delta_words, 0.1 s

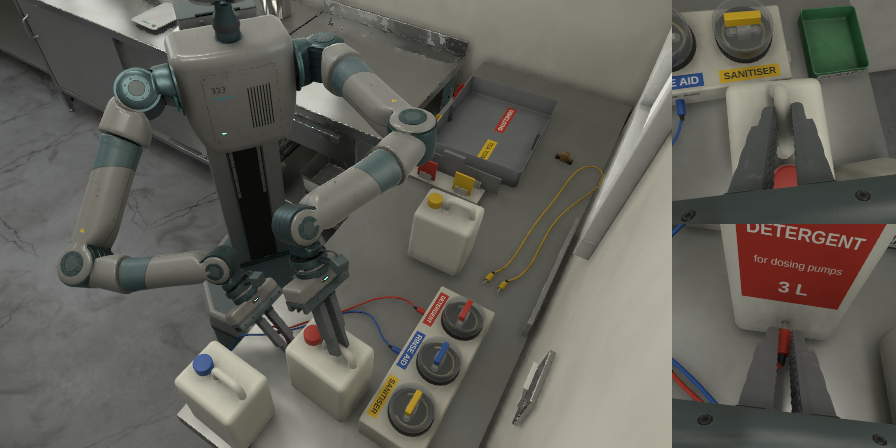R -100 1033 516, 60 65 -47, -61 -1 -79, 12. L 1 860 441, 27 85 -44, -59 -22 -78, 15. Base. Camera 1899, 0 75 66, 100 0 0

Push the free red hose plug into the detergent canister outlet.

R right 9 up 1 near 7 tipright 1 close 11 L left 2 down 18 near 1 tipaway 1 close 15
